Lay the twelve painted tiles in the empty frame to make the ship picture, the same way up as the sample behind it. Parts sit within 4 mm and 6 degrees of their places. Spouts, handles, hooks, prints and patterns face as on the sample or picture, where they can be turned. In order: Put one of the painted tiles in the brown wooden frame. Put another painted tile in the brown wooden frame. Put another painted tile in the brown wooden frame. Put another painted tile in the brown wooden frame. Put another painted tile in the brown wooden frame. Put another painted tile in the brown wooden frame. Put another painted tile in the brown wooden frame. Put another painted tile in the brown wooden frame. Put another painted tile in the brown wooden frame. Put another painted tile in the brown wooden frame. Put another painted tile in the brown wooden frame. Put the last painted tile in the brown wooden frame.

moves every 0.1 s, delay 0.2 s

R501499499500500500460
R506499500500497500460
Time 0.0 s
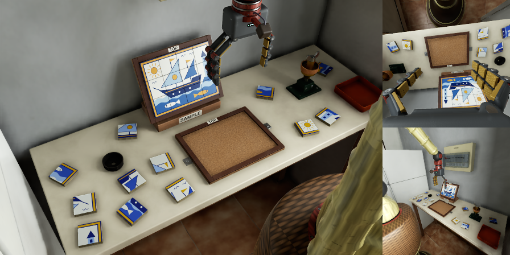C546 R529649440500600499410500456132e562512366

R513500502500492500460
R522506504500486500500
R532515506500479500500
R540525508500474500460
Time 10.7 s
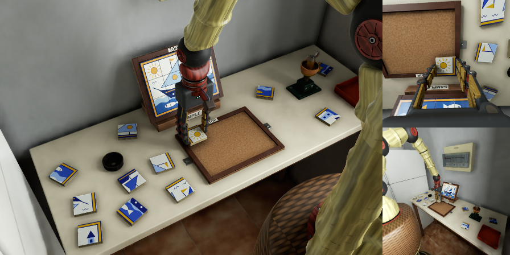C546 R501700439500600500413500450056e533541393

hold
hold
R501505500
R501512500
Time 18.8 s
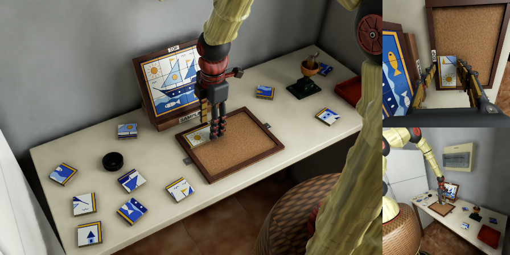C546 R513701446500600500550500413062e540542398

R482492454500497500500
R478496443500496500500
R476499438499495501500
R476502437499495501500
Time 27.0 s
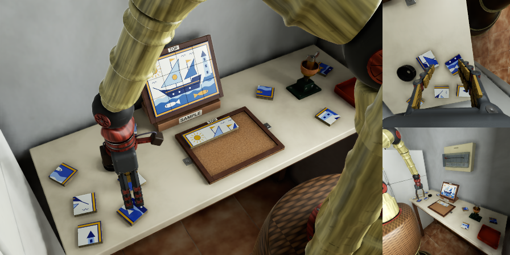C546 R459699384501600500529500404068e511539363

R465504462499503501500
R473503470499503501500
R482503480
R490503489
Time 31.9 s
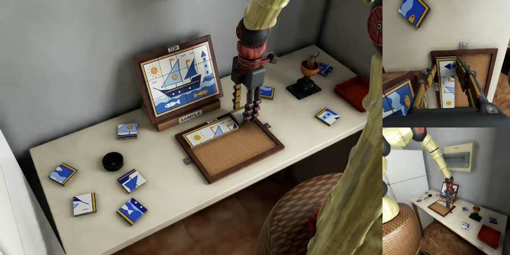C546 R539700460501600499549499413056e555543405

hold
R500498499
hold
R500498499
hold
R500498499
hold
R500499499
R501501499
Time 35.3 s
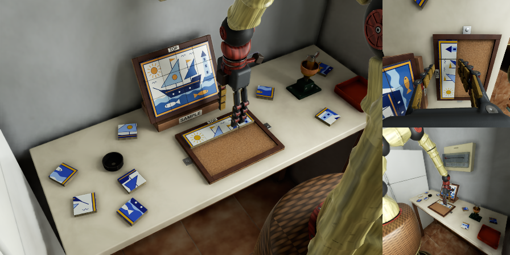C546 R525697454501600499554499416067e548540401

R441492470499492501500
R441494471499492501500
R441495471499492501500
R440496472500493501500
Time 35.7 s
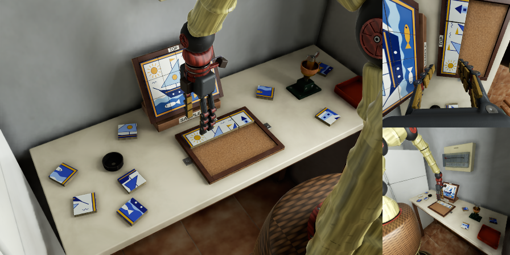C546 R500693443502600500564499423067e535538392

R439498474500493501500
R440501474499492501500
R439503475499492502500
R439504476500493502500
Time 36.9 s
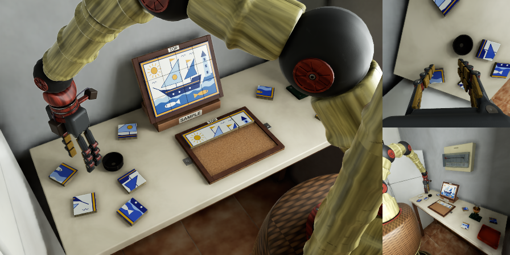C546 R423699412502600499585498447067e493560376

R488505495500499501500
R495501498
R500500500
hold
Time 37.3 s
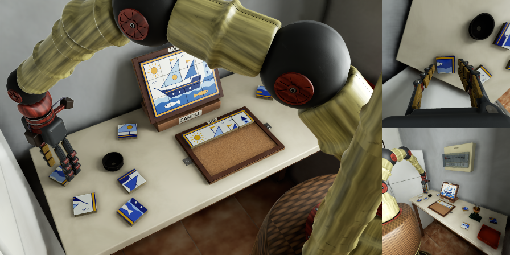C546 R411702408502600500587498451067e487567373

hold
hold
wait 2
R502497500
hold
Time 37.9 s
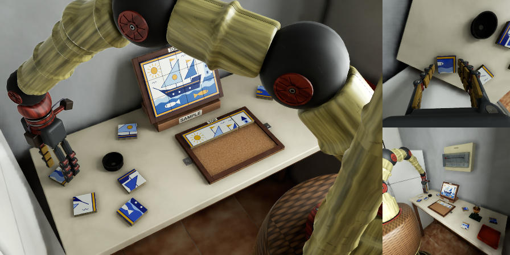C546 R411703408501600500587499451067e487568374

hold
hold
R502504499
R503509499500499500500
R503508499
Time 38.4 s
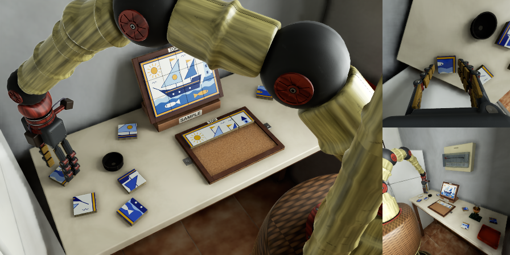C546 R411702408501600500587499451067e487568374

R501503499500500501484
R501500499
R502500499
hold
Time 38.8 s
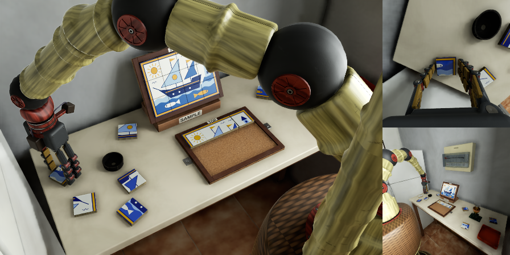C546 R411706408501600500587499451067e486570374

hold
hold
hold
hold
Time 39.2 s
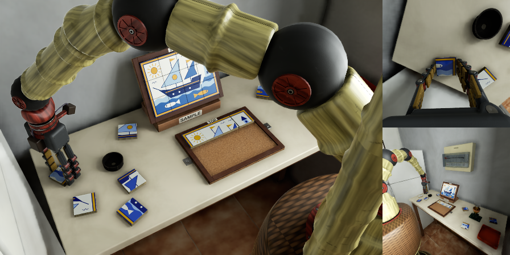C546 R411706408500600500587499451056e486570374

R501498500500500500493
R501498500500500500504
hold
hold
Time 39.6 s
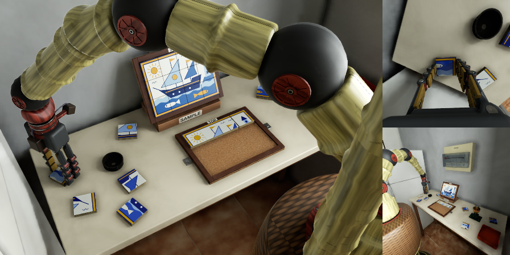C546 R411706408500600500587499451056e486570374

R502491499
R503484499500501500500
R510480500500505500500
R521481501500511500500
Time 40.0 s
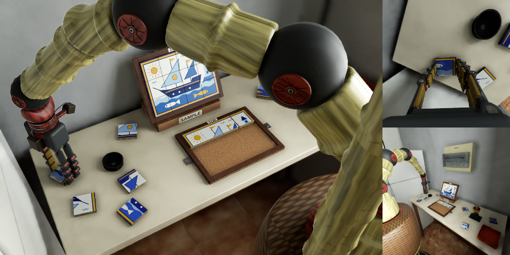C546 R412705408501600499587499451056e487569374

R535484502500519500500
R546485502500526500500
R556487503500532499500
R561489504500535499500
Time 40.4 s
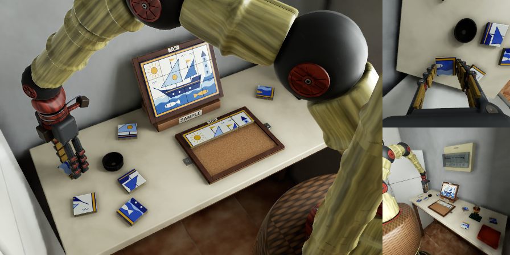C546 R422698409500600500575500434056e492560374

R564493505500537499500
R565496504500537499500
R565498504499537499500
R565498505500537499500
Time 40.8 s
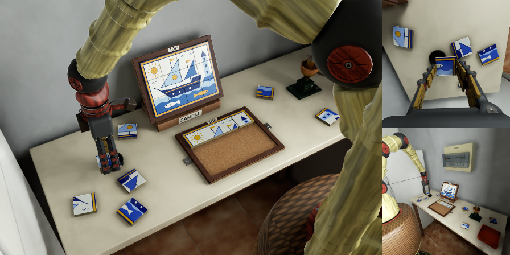C546 R447695410500600500532500405056e506547374

R565500505500537499500
R565501505500536499500
R565502504500536499500
R564502505500537499500
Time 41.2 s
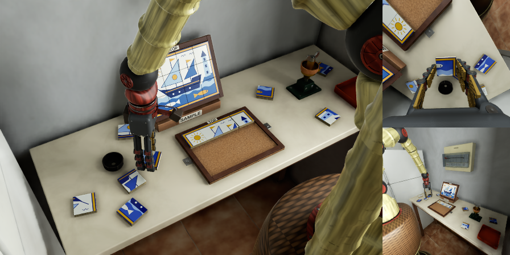C546 R474695412500600500479500402056e519539376

R562503504500536499500
R558502504500533500500
R550503503500527499500
R539503503500522499500
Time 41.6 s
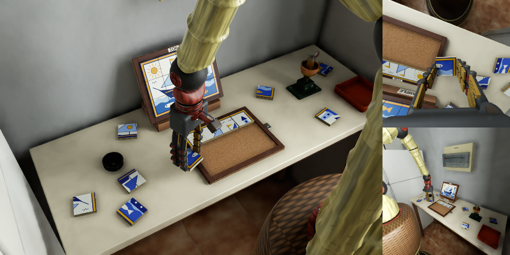C546 R501697414500600500432500427056e532534379

R525504502500515499500
R515503502500508499500
R507501501
hold
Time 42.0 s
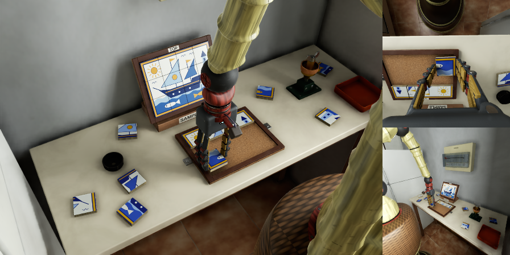C546 R515699415500600500414500449056e540533382

hold
R501506500
R501513499501500501500
R501511498
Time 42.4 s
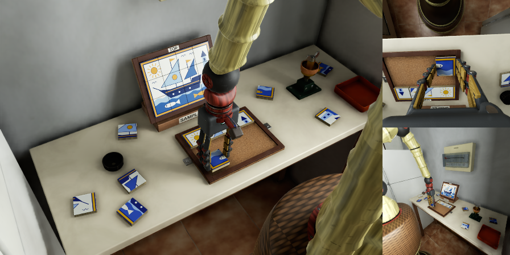C546 R516700415501600500413500450056e540534382

R500504496500500500510
R500500497500500500505
hold
hold
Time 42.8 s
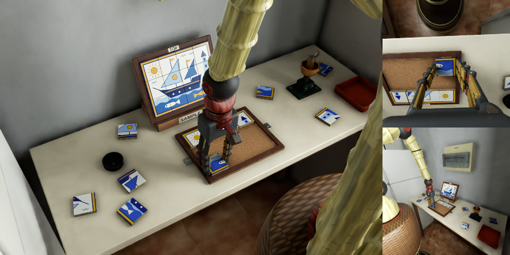C546 R515704414500600500413500450056e538536384

hold
hold
hold
hold
hold
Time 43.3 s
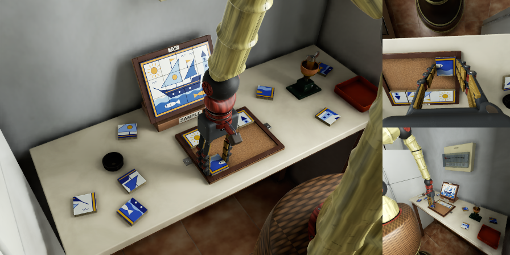C546 R515704414500600500413500450056e538537384

R502499499
R502499499
hold
hold
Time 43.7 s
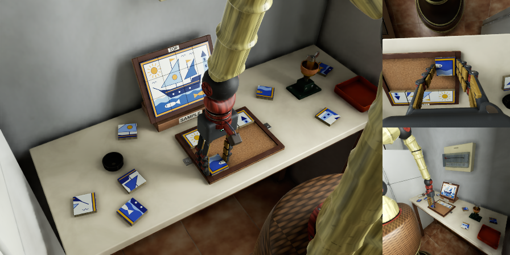C546 R515704414500600500413500450060e538537384

R502492499
R500486498500500500507
R493483495500499500500
R484485489500497500500
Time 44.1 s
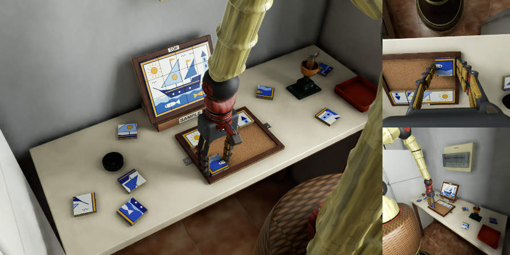C546 R516703414500600500413500450061e538536384

R473489480500495500500
R463492474500493500500
R455495469499492500500
R450497466499491500500
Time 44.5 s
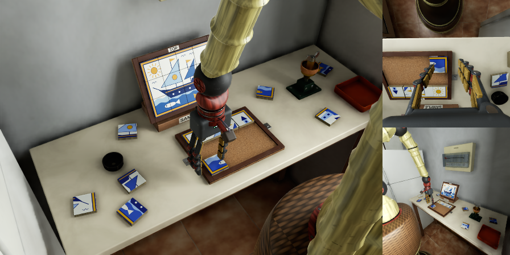C546 R509698409500600500415501447068e537532377

R448500464499490501500
R448502463499490501500
R450503465499491501500
R453504467499492501500
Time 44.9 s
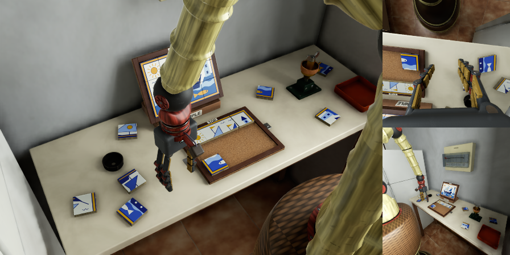C546 R488697396502600501423502436068e525533369

R461505472499493502500
R469505478499494502500
R480506486499496501500
R489506492
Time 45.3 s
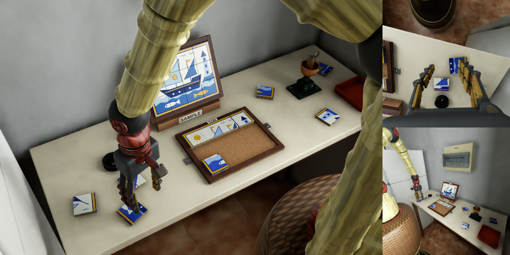C546 R468699383502600501431502427068e514538361

R496503497
hold
R501498499
hold
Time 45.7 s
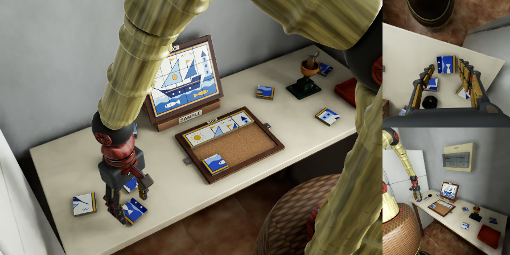C546 R462702379501600500434501425068e510541360

hold
hold
R501505500
R502510500
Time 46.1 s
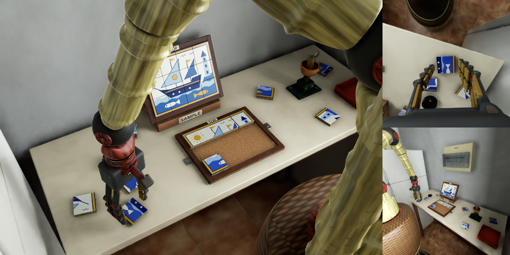C546 R462702378501600500434500425068e510541359

R502509500
R500503500500499501483
R501501499
R502500499500500500500
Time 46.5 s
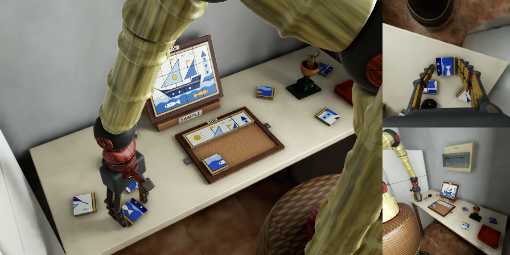C546 R462706379501600500434500425068e508543360

hold
hold
hold
hold
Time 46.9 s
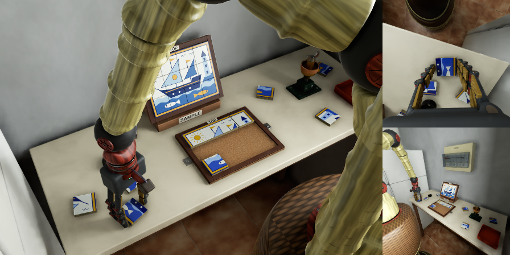C546 R462706378501600500434500425060e507544361

hold
R501498500500500500493
R501498500500500500504
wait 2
R501492499
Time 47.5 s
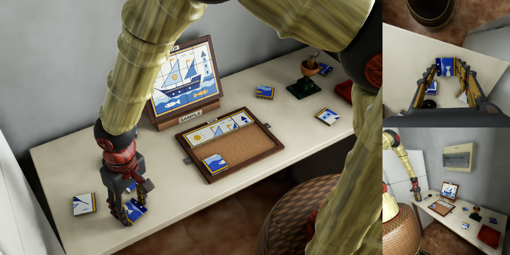C546 R462706378501600499434500425056e507544361

R503485500
R509482505501496501500
R519484511500491500500
R530487519500484500500
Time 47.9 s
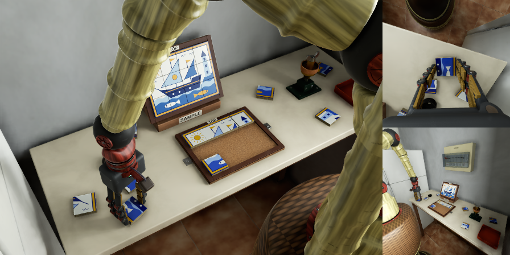C546 R462704379501600500434500425056e509542360

R539489526500479500500
R548492531500475500500
R553493534501473499500
R555494536501471499500
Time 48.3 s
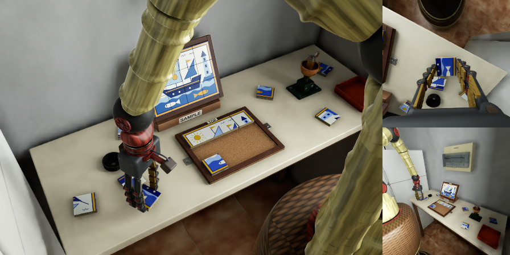C546 R473699386500600499452499412056e518536364

R556496536501471499500
R556498535501471499500
R555499535501471499500
R553499535501471499500
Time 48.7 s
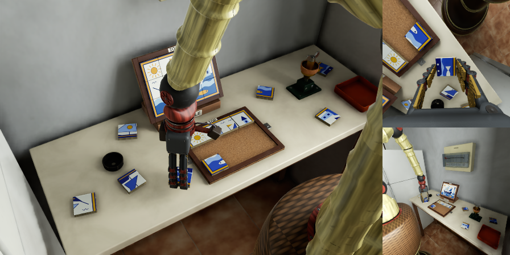C546 R496697401499600499491499400056e530532372

R550500533501473499500
R543502527502478499500
R534504521501483498500
R522504513501488498500
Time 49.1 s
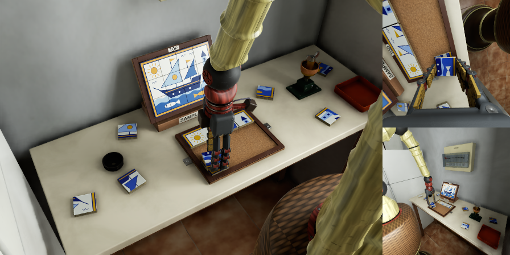C546 R517697415499600499532499405056e543532381

R513504508501493499500
R506502503
R502500501500499500500
hold
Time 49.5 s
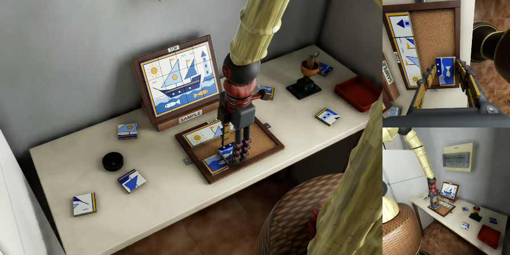C546 R528699422500600499549499413056e547533386

hold
hold
hold
R502506499
R502512499
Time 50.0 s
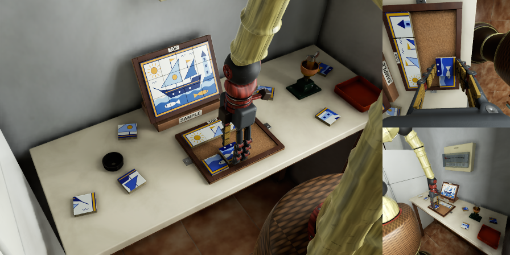C546 R528700422501600499550499413056e547534386

R501511497
R500504497501500500510
R500500496501500500506
R501500497
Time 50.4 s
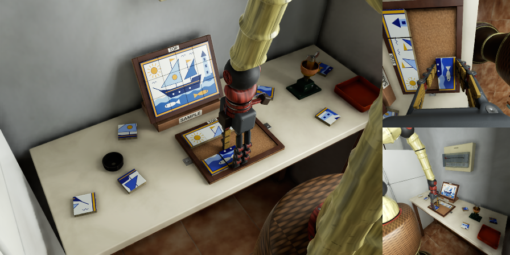C546 R528704422501600499550499413056e546536389

hold
hold
hold
hold
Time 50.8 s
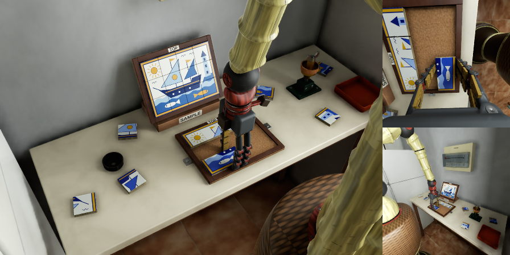C546 R528704421501600500550500413062e545537389

hold
R501492499
R503486500500501500505
R515483506500505500500
R529485513500511501500
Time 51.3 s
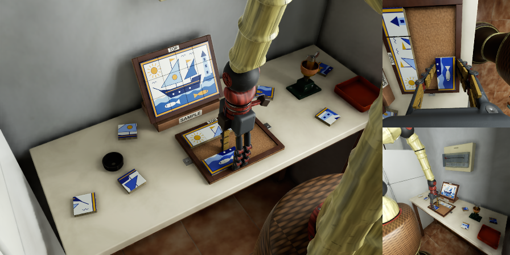C546 R528703421501600500550499413062e546536388

R545487523500520501500
R554488530500527500500
R559489534500533499500
R561490535500537499500
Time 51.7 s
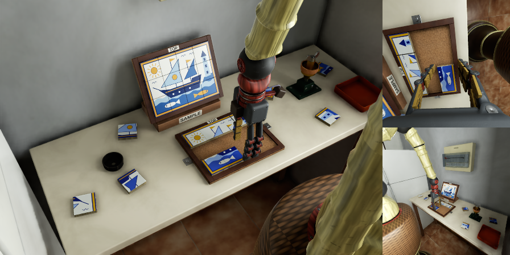C546 R538697426500600500535500406067e555532388

R562490536500539499500
R563490535500539499500
R562491535500539499500
R562491536501539499500
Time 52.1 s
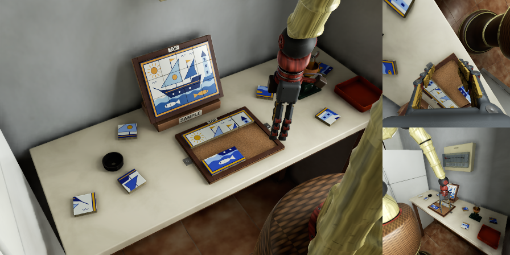C546 R563693441499600499484499401067e570531392

R561492538500539498500
R559493540500540498500
R556495543500540498500
R554495546501540499500
